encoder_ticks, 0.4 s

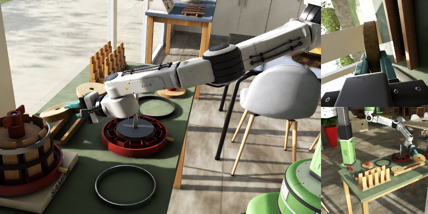R joints -3 78 108 54 -12 1 12, 1007 -390 109, 55 -75 -37, -22 29 -93, 26. Torso joints 460. Base. Camera 1296 647 692, -47 -75 -47, -86 50 7
2008,2935,3280,2662,1909,2064,2184,26,460,0,0,2048

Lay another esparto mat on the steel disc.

1826,2998,3275,2870,1887,2247,2277,0,460,0,0,2048
